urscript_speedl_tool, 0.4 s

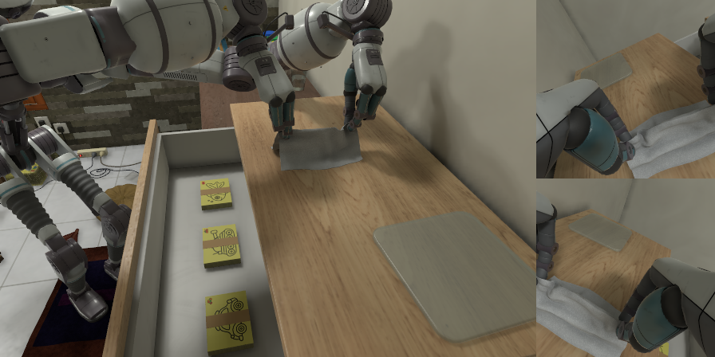R 36 356 624, 17 98 4, 26 0 -96, 0, tips 22 48 152, 25 67 154, 9 56 79. L 195 356 663, -15 99 -4, -26 0 97, 0, tips 23 -50 151, 25 -69 153, 9 -56 79. Camera 1377, 1 62 79, 100 -1 0

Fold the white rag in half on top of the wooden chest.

speedl(in_tool([0.001, -0.001, -0.010, 0.02, -0.01, 0.00]), a=5) # right
rq_move(255) # right
set_thumb([0.000, 0.000, 0.000]) # right
set_index([0.000, 0.000, 0.000]) # right
set_middle([0.000, 0.000, 0.000]) # right
speedl(in_tool([0.002, 0.003, -0.010, 0.00, 0.00, 0.00]), a=5) # left
rq_move(255) # left
set_thumb([0.000, 0.000, 0.000]) # left
set_index([0.000, 0.000, 0.000]) # left
set_middle([0.000, 0.000, 0.000]) # left
